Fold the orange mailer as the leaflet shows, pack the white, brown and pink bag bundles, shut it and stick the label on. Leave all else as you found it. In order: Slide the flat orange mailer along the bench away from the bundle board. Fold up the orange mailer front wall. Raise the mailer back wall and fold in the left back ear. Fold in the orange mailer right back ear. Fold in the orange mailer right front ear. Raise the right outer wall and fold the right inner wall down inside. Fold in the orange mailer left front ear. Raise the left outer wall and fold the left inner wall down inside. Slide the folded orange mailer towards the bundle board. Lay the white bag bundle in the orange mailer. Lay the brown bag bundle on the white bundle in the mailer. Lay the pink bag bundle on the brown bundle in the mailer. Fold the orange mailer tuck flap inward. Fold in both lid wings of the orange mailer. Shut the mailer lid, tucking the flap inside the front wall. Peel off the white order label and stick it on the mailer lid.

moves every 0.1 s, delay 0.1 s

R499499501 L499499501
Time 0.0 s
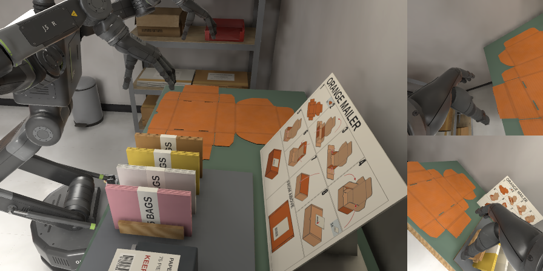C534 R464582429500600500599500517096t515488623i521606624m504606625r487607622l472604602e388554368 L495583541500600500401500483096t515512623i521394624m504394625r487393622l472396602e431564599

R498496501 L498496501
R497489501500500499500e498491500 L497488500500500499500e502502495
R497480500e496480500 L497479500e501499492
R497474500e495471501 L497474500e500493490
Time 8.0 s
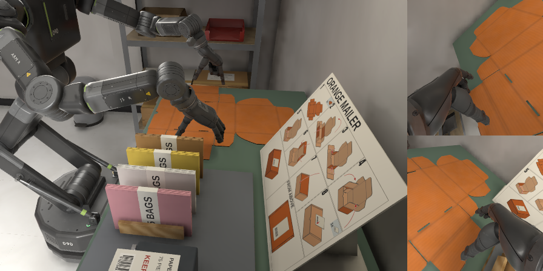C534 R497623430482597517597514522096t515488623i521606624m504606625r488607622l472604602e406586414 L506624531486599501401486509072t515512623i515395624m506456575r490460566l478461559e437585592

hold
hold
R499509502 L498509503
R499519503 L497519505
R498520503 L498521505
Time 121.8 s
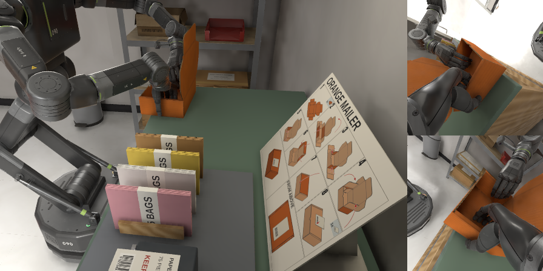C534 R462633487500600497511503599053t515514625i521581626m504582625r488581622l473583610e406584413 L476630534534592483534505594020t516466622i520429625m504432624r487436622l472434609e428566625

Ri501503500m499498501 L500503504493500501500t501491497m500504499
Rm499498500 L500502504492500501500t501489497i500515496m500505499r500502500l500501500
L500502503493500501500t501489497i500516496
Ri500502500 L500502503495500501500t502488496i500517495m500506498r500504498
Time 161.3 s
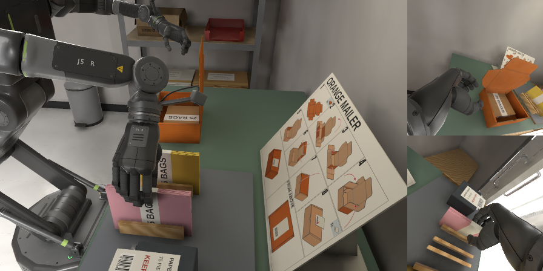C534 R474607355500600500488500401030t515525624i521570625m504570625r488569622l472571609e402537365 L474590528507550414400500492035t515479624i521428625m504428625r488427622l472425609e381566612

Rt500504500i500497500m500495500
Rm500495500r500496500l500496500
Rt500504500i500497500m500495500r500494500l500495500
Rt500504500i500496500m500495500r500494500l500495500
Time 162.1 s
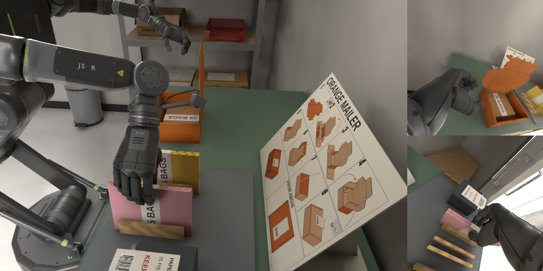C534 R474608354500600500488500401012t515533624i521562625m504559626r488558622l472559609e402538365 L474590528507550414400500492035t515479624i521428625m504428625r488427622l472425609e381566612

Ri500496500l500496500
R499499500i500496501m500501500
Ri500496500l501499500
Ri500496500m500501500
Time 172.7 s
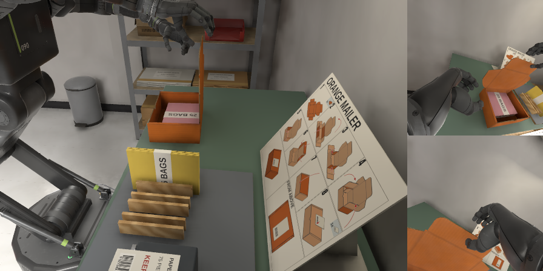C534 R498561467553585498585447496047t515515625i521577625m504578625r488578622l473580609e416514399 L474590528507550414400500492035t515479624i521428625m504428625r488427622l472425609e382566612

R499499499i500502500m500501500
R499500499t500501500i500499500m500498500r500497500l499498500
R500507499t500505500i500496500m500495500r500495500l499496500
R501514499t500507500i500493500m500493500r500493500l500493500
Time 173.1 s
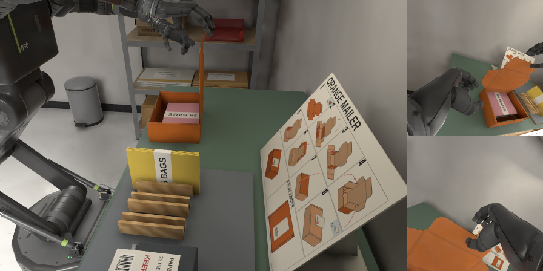C534 R498562467553585498585447496044t515517624i521576625m504577625r488577622l473580609e416514399 L474590528507550414400500492035t515479624i521428625m504428625r488427622l472425609e382566612

R501517499t500510500i500490500m500490500r500490500l500489500
R501515499t500504499i500499500m500499500r500495500l500494500
R500510499t499500500i500500501m500499500r500499500l500499500
Rt499503500i500497500m500497500r500498500l500497500
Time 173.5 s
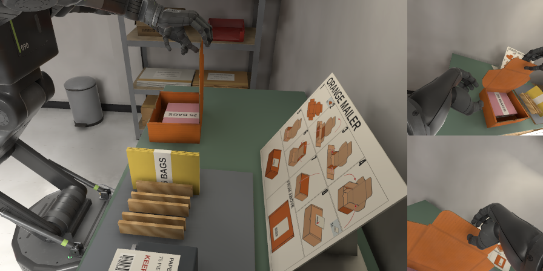C534 R498569467553585498585447496026t516527624i521567625m504568625r488567622l472570609e418518400 L474590528507550414400500492035t515479624i521428625m504428625r488427622l472425609e382566612

Rt500502501l500497500
Rt500504500i500494500m500495500r500495500l500495500
R499499499t500505500i500495500m500495500r500495500l500495500
Rt500505500i500495500m500495500r500495500l500494500
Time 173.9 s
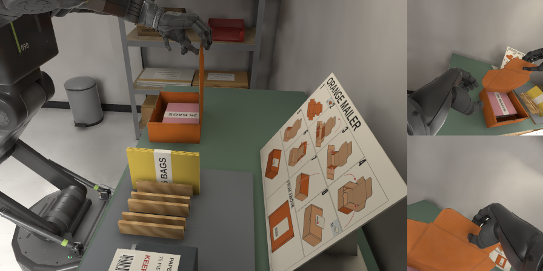C534 R498569467553585498585447496021t515528625i521564625m504564625r488565622l472567609e419519400 L474590528507550414400500492035t515479624i521428625m504428625r488427622l472425609e382566612

Rt500504500i500494500m500495500r500495500l500494500
Rt500504500i500495500m500495500r500495500l500494500
Rt500505500i500494500m500495500r500495500l500494500
Rt500500499i500494500m500495500r500494500l501500500
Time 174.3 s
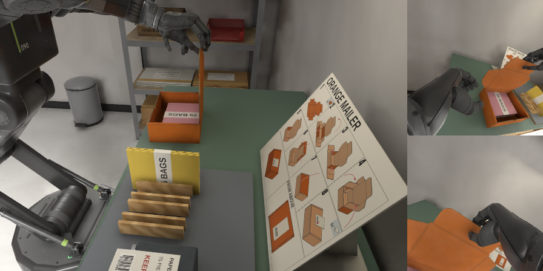C534 R499569467553585498585447496010t515533625i521557626m504558625r487558622l472560610e419519400 L474590528507550414400500492035t515479624i521428625m504428625r488427622l472425609e382566612

Ri500494500m500495500r500494500l501501499
Rt501507498i500497498m500499499r500494500l501497499
Rt501516496i500494497m500499498l500499500
Rt502524493i499492496m500498498r501497498l500499500
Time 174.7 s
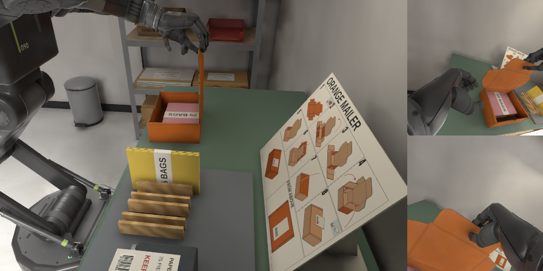C534 R499569467553585498585447496005t515532624i521552626m504552625r487551622l473559609e419519400 L474590528507550414400500492035t515479624i521428625m504428625r488427622l472425609e382566612

Rt502524492i499493497m500497499r501495497l500498499
Rt502522492i499492497m500497499r501494497
hold
R498499499500500498500t502520492i500490496m500497498l501499500
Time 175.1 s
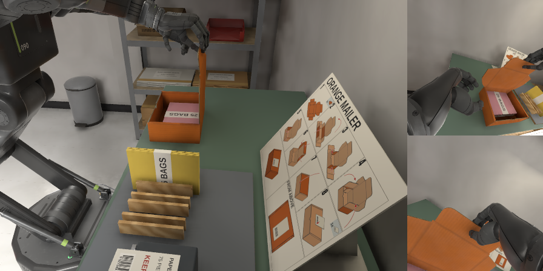C534 R499570467553585498585447496000t515537624i520552625m504552624r487551622l472557609e419519400 L474590528507550414400500492035t515479624i521428625m504428625r488427622l472425609e382566612

R492500500500500494500e500499501
R487502500500500489500e501502500
R484504500499500484500e504508502
R485506499499500482500e506512503
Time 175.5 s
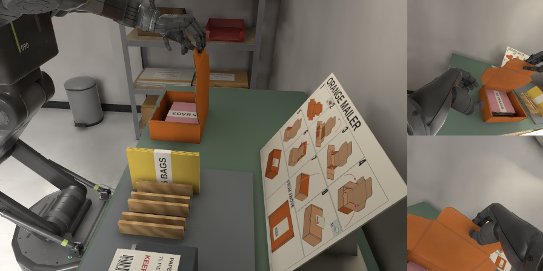C534 R496570467560580498580440497000t515537624i522552625m504552624r487550622l473557609e419519400 L474590528507550414400500492035t515479624i521428625m504428625r488427622l472425609e382566612

R486509499499500482500e508516506
R488512499499500482500e510521508
R489515499499500481500e511527507
R490518498499500482500e512535506
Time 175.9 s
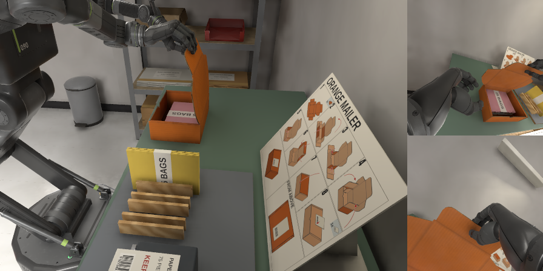C534 R491571467577564497564423498000t516538624i522553625m504552624r487551622l473557609e421525401 L473590528507550414400500492035t515479624i521428625m504428625r488427622l472425609e382566612

R492520498499501482500e511541504
R495521497500501482500t501515494i498487494m501494497r501493497e509544505
R498525497499501483500e507547506
R500524497499501484500e505543508
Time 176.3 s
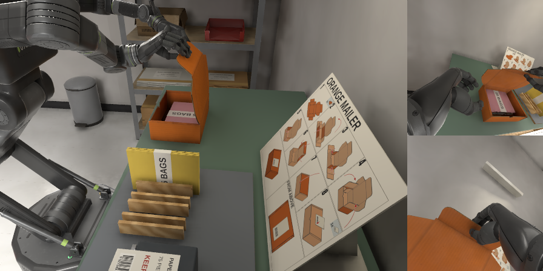C534 R487576468593537497537407498000t516540623i522553625m504553624r487552622l473557609e426540403 L473590528507550414400500492035t515479624i521428625m504428625r488427622l472425609e382566612

R501523497499500484500e502541507
R503521497500500485500t501517494i498490496m500496499l499500500e500539507
R504520497500500488500e498538505
R505520497499501490500e496535504
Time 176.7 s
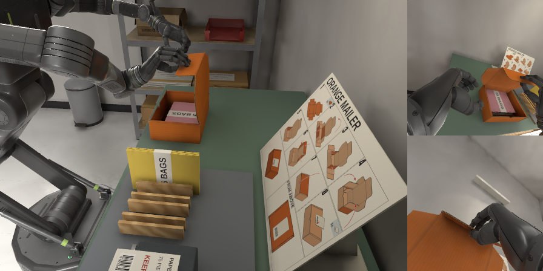C534 R487583468599513496513401499000t515538624i522551625m504552623r487551622l473556609e427557406 L473590528507550414400500492035t515479624i521428625m504428625r488427622l472425609e382566612

R505516497
R503511497500500500500m501493496r503490495
hold
R502508497501500503500
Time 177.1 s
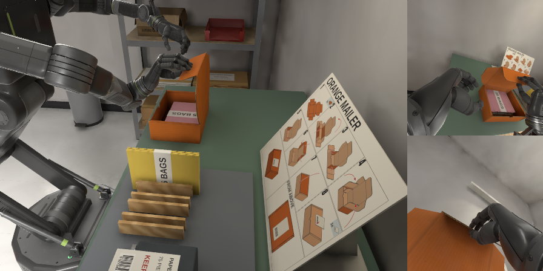C534 R488586468600501496501400501001t515538624i522553626m504555625r487554623l472556609e426565407 L473590528507550414400500492035t515479624i521428625m504428625r488427622l472425609e382566612

R502507497501500504500t500513495i498491496m500493497r501493497 L502499498
R499505498501500506500t500504499i499497499m500498499r500497499 L506498496
R496502498501501508500t500499500i500501500m500501500r499500500l500501500e498501491 L511498494500499500500
R495499498501501509500t500499500i501501500m500501500r500501500l500502500e497502489 L513498493
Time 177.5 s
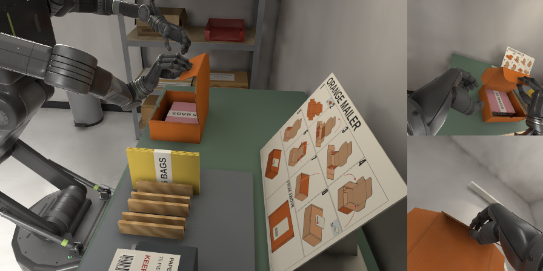C534 R488586468600503496503400500002t515538624i521554626m504556625r487554623l472556609e426565407 L474590528507550414400500492035t515479624i521428625m504428625r488427622l472425609e382567612

R493497498501501510500i500499500m500499500r500499500l500501500e496502487 L512497493500499500500
R483496498501499512500i500499500m500500499r501499499l500501500e493504481 L511497493
R472497498502497515500t500498500i500500499m500502499r500501499l500502500e490509474 L511497494499499500500
R467496495504496516500t500491500i500510499m500509500r500507499l500508500 L511497494
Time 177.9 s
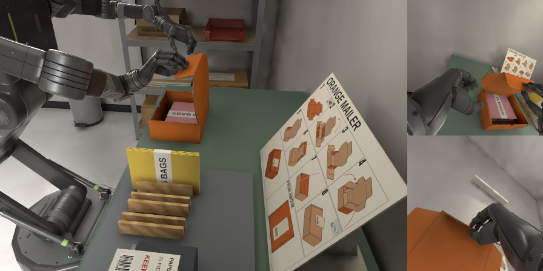C534 R483585468598517496517401499005t515537624i522557627m504557625r487556624l472558609e424566400 L480589525508550414400500491035t515479624i521428625m504428625r488427622l472425609e387571609

R469496491506495517500t500497500i499504498m500503500r501506498l500503500 L511497493500499500500
R480496482509494518500t500494500i499508498m500505500r501509498l500506500 L511496494500499499500
R492497472513493519500i499503500m500502500r501507498e478486456 L511497494
R499497464516492519500t500492500i500506501m500507500r500507500l500508500e470481449 L511497493500499500500
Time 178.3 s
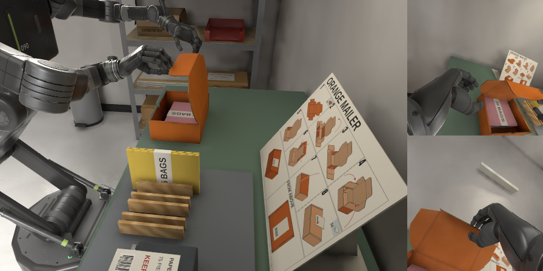C534 R472585464591541506541409492017t515532624i521563624m504564625r488564621l472564609e419566387 L485588523509549413401500490035t515479624i521428625m504428625r488427622l472425609e392575606

R502497461517492519500t500496500i500502501m500503501r499501501l500505500e463479447 L511498494
R503497460517492520500t500496500i500503500m500503500r499501501l500505500 L511498494499499500500
R503496461518492520500m500502500r500501500 L511496494
R504497461519492519500t500498500i500502500 L511497494500498500500
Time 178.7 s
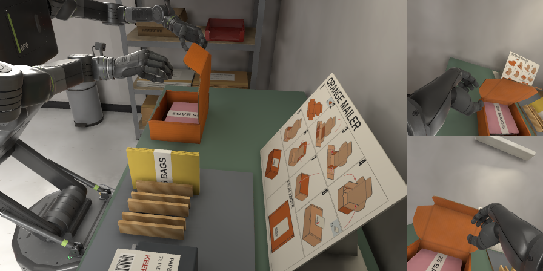C534 R472585451576560525564426480028t515525624i521568625m504569625r487570622l472571609e403557365 L490588521510548413401500489035t515479624i521428625m504428625r488427622l472425609e397577603

R507498460519492518500t500497500i500502500m500502500r500502500l500502500e454484470 L511497494
R510500460520492517500t500498500e460486478 L511497495
R514500460521493516500t500498500i500502500m500501500l500502500e468488484 L511497495499499500500
R519501464522496515500m500501500r500501500 L511497495
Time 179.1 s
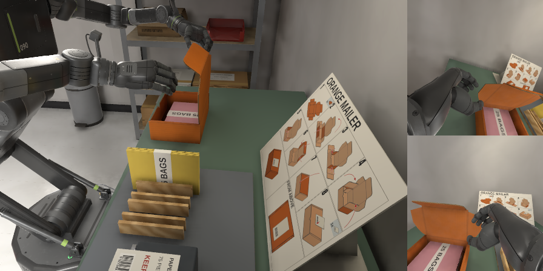C534 R475585433550567555586459472034t515522624i521571625m504571625r487572622l472574609e383551351 L496587518511548413401500487035t515479624i521428625m504428625r488427622l472425609e401578599

R524501470522499514500 L511498495500499500500
R531502478523502514500 L512497495500499499500
R533502486521505512500 L511498495
R522501493513505507500 L506499497
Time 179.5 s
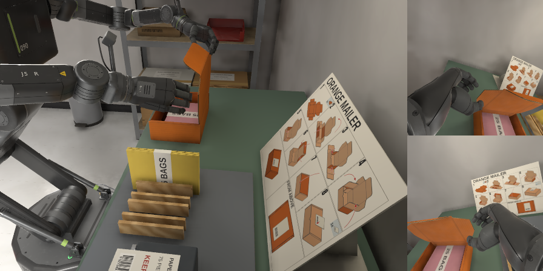C534 R483585421536556575593486466036t515522624i521572625m504572625r487573622l472575609e381546350 L501586516512547413401500486035t515479624i521428625m504428625r488427622l472425609e406580595

hold
hold
hold
R499499500
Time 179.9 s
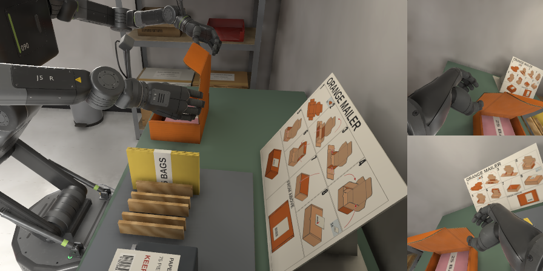C534 R491585418535546581592500460036t515522624i521572625m504572625r487573622l472575609e385545352 L503586515513547413401500486035t515479624i521428625m504428625r488427622l472425609e407580594

L500499500
L501499501
hold
hold
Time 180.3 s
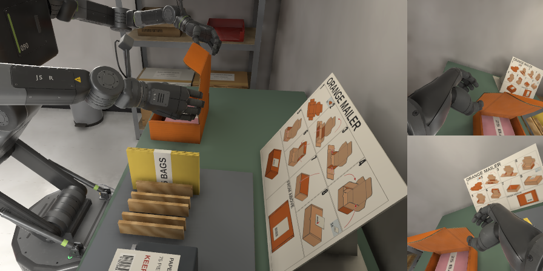C534 R491586418535547581592500460036t515522624i521572625m504572625r487573622l472575609e385545352 L503586515513547413401500485035t515479624i521428625m504428625r488427622l472425609e407580594

L499498500
hold
hold
R507507513500498500500t500502500i500499500r500498500l500498500 L503507485500501500500t500497500r500502500l500502500
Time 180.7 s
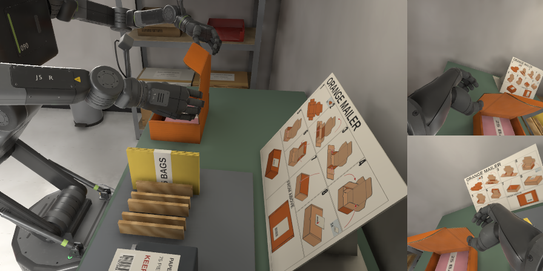C534 R491585418535547581592500460036t515522624i521572625m504572625r487573622l472575609e385545352 L504585515513547413401500485035t515479624i521428625m504428625r488427622l472425609e407580594

R513515526500497500500t501508499i500496500m500498500r500494500l500494500 L506515471500503500500t501492499i500503500m500502500r500506500l500506500
R513516526t500504500i500495500m500495500r500495500l500495500 L506515471t500495500i500504500m500505500r500505500l500504500
R508510517500499500500t500503500i500495500r500495500l500495500 L504510481t500496500i500504500r500505500l500505500
R502503509t500502501i500495500m500495500r500496500l500496500 L500504490t500497500i500504500m500505500r500504500l500504500
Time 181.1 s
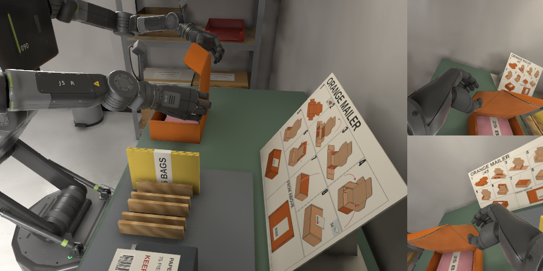C534 R496591427533547582593500463027t515527624i521568625m504569625r487568622l472570609e392550356 L506591505510547412401500488026t515473624i521431625m504431625r488433622l473430610e412584588

Ri500496500m500495500 Lt500497500i500504500m500505500
Rt500501500i500499500m500499500 Li500501500m500501500
Rt500507498i500496499m500498499r500495500l500495500 Lt500492498i500504499m500502499r500503500l500504500
R500500500t500502500i500498500m500498500r500497500l500498500 Lt500497500i500504500m500505500r500505500l500506500
